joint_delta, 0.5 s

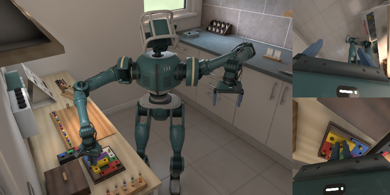R joints 89 40 -108 68 -84 73 36, 563 -302 90, -1 -1 -100, -16 -99 1, 11. L joints -1 116 17 113 120 -93 28, 345 381 355, 0 0 -100, 0 -100 0, 110. Torso joints 382. Base. Camera 1408 141 1013, -85 -14 -51, -14 99 -4

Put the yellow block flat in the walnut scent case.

R478484501473496481506489 B500500500
